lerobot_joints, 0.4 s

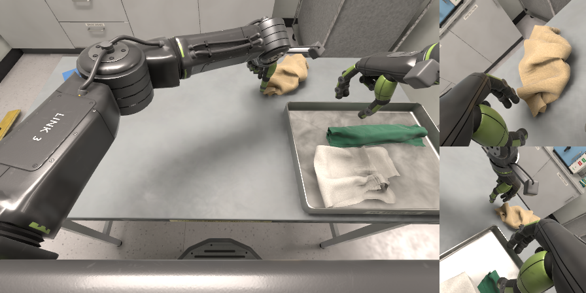R joints 98 83 -87 128 82 -64 25, 410 -286 992, 2 0 -100, 92 39 2, 46, tips 15 16 125, 24 77 125, 6 77 125, -10 40 66, -22 39 59. L joints 86 -8 -94 56 54 -67 66, 598 -132 884, 1 0 -100, -99 13 -1, 40, tips 15 -19 124, 24 -74 125, 7 -75 125, -10 -40 66, -21 -39 59. Torso joints 373. Base. Head 0 58. Camera 92 -3 1327, 53 0 -85, 0 -100 0
{"right_j1.pos": 98.5, "right_j2.pos": 82.9, "right_j3.pos": -86.7, "right_j4.pos": 128.0, "right_j5.pos": 82.4, "right_j6.pos": -63.8, "right_j7.pos": 25.1, "right_grip.pos": 48, "right_thumb_x.pos": 14.7, "right_thumb_y.pos": 16.1, "right_thumb_z.pos": 124.6, "right_index_x.pos": 24.0, "right_index_y.pos": 77.3, "right_index_z.pos": 125.2, "right_middle_x.pos": 6.0, "right_middle_y.pos": 77.5, "right_middle_z.pos": 125.4, "right_ring_x.pos": -9.9, "right_ring_y.pos": 40.3, "right_ring_z.pos": 66.2, "right_little_x.pos": -21.8, "right_little_y.pos": 39.4, "right_little_z.pos": 59.1, "left_j1.pos": 85.6, "left_j2.pos": -8.2, "left_j3.pos": -93.7, "left_j4.pos": 56.4, "left_j5.pos": 54.1, "left_j6.pos": -66.6, "left_j7.pos": 66.2, "left_grip.pos": 42, "left_thumb_x.pos": 15.0, "left_thumb_y.pos": -19.5, "left_thumb_z.pos": 123.9, "left_index_x.pos": 24.2, "left_index_y.pos": -74.1, "left_index_z.pos": 125.1, "left_middle_x.pos": 6.5, "left_middle_y.pos": -74.8, "left_middle_z.pos": 124.9, "left_ring_x.pos": -9.8, "left_ring_y.pos": -40.1, "left_ring_z.pos": 65.8, "left_little_x.pos": -21.4, "left_little_y.pos": -39.4, "left_little_z.pos": 59.1, "t1.pos": 372.7, "forward.pos": 0.0, "left.pos": 0.0, "turn_left.pos": 0.0, "pan.pos": 0.0, "tilt.pos": 58.0}

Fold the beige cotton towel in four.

{"right_j1.pos": 98.4, "right_j2.pos": 85.7, "right_j3.pos": -86.2, "right_j4.pos": 130.1, "right_j5.pos": 83.9, "right_j6.pos": -63.6, "right_j7.pos": 23.1, "right_grip.pos": 49, "right_thumb_x.pos": 14.6, "right_thumb_y.pos": 16.3, "right_thumb_z.pos": 124.6, "right_index_x.pos": 23.6, "right_index_y.pos": 77.4, "right_index_z.pos": 125.2, "right_middle_x.pos": 5.7, "right_middle_y.pos": 78.1, "right_middle_z.pos": 125.2, "right_ring_x.pos": -9.9, "right_ring_y.pos": 40.2, "right_ring_z.pos": 65.9, "right_little_x.pos": -21.4, "right_little_y.pos": 39.6, "right_little_z.pos": 58.6, "left_j1.pos": 83.4, "left_j2.pos": -14.2, "left_j3.pos": -94.0, "left_j4.pos": 45.9, "left_j5.pos": 52.7, "left_j6.pos": -63.4, "left_j7.pos": 64.9, "left_grip.pos": 42, "left_thumb_x.pos": 15.1, "left_thumb_y.pos": -19.3, "left_thumb_z.pos": 123.9, "left_index_x.pos": 23.8, "left_index_y.pos": -74.8, "left_index_z.pos": 125.1, "left_middle_x.pos": 6.5, "left_middle_y.pos": -74.9, "left_middle_z.pos": 125.3, "left_ring_x.pos": -9.6, "left_ring_y.pos": -40.2, "left_ring_z.pos": 66.4, "left_little_x.pos": -21.2, "left_little_y.pos": -39.5, "left_little_z.pos": 59.0, "t1.pos": 372.7, "forward.pos": 0.0, "left.pos": 0.0, "turn_left.pos": 0.0, "pan.pos": 0.0, "tilt.pos": 58.0}
